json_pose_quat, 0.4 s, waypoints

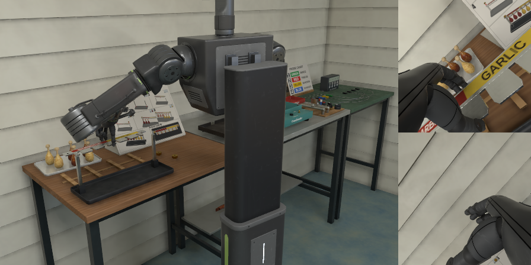R 525 -139 1348, 35 94 6, 94 -35 -1, 81, tips 13 -10 103, 18 89 104, 3 90 105, -11 90 102, -24 88 86. L 486 271 1009, 1 0 -100, -99 -16 -1, 53, tips 15 -7 105, 18 -73 106, 3 -73 106, -8 -34 55, -18 -33 50. Base. Camera -949 749 1534, 80 -51 -32, -55 -84 -2
{"right": {"position": [0.525, -0.139, 1.348], "rotation": [0.418, -0.565, -0.388, -0.596], "gripper": 0.081, "thumb": [0.013, -0.010, 0.103], "index": [0.018, 0.089, 0.104], "middle": [0.003, 0.090, 0.105], "ring": [-0.011, 0.090, 0.102], "little": [-0.024, 0.088, 0.086]}, "left": {"position": [0.486, 0.271, 1.009], "rotation": [0.004, -0.762, 0.648, -0.003], "gripper": 0.053, "thumb": [0.015, -0.007, 0.105], "index": [0.018, -0.073, 0.106], "middle": [0.003, -0.073, 0.106], "ring": [-0.008, -0.034, 0.055], "little": [-0.018, -0.033, 0.050]}, "base": [0.000, 0.000, 0.000]}

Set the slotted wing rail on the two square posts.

{"right": {"position": [0.525, -0.140, 1.348]}, "left": {"position": [0.420, 0.260, 1.069], "rotation": [-0.002, -0.761, 0.648, 0.002], "gripper": 0.038, "thumb": [0.015, -0.022, 0.104], "index": [0.018, -0.066, 0.106], "middle": [0.003, -0.069, 0.105], "ring": [-0.008, -0.034, 0.056], "little": [-0.018, -0.033, 0.051]}}
